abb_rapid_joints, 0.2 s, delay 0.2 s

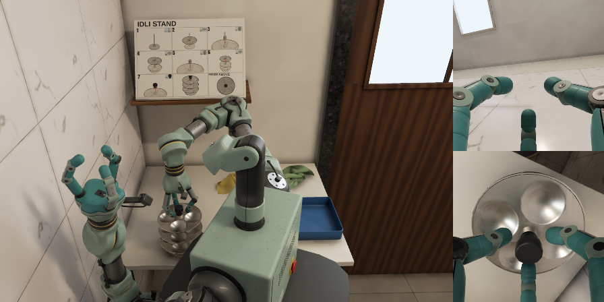R joints 116 54 -106 134 -106 101 -150, 353 -232 171, 0 0 -100, 96 27 0, 43, tips 0 -29 146, 26 15 147, -25 15 147. L joints 45 -15 -10 139 -5 13 68, 262 162 610, -26 14 96, 4 -99 15, 40, tips 0 28 146, 24 -14 147, -24 -14 146. Torso joints 309. Base. Camera -175 584 959, 34 -79 -51, -92 -39 -2
T_ROB_R: MoveAbsJ [116.0,53.7,-105.6,133.7,-106.4,101.0,-149.8], vmax, fine, tool0;
T_ROB_R: g_MoveTo 42.5;
T_ROB_R: Set_thumb [0.0,-28.8,146.1];
T_ROB_R: Set_index [25.7,14.8,146.8];
T_ROB_R: Set_middle [-25.5,14.6,146.8];
T_ROB_L: MoveAbsJ [45.2,-15.0,-9.8,138.5,-5.0,13.2,68.0], vmax, fine, tool0;
T_ROB_L: g_MoveTo 39.8;
T_ROB_L: Set_thumb [0.0,27.9,146.3];
T_ROB_L: Set_index [24.2,-14.0,146.5];
T_ROB_L: Set_middle [-24.2,-13.9,146.4];
Set_torso [309.2];
Set_base [0.0,0.0,0.0];

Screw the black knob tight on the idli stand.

T_ROB_R: MoveAbsJ [116.5,53.8,-106.1,133.6,-106.1,100.7,-157.5], vmax, fine, tool0;
T_ROB_R: g_MoveTo 42.4;
T_ROB_R: Set_thumb [0.0,-28.4,146.1];
T_ROB_R: Set_index [25.6,14.8,146.9];
T_ROB_R: Set_middle [-25.2,14.4,146.8];
T_ROB_L: g_MoveTo 40.3;
T_ROB_L: Set_thumb [0.0,28.2,147.1];
T_ROB_L: Set_index [23.7,-13.9,146.5];
T_ROB_L: Set_middle [-24.4,-14.1,146.5];
